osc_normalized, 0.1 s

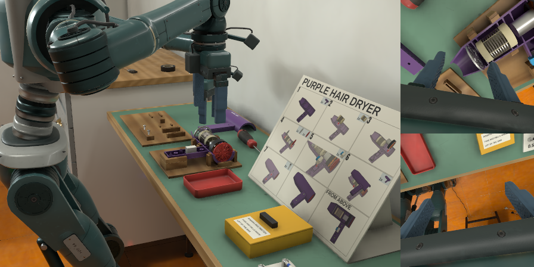R 288 -390 256, 0 0 -100, 0 -100 0, 110. L 451 37 91, -1 -1 -100, -76 -64 1, 66. Base. Camera -47 -1270 543, 32 88 -34, 94 -34 0

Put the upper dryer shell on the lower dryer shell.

[0.000, 0.000, 0.000, 0.000, 0.000, 0.000, -1.00, 0.093, 0.112, -0.014, 0.009, -0.004, 0.216, -0.20, 0.000, 0.000, 0.000]
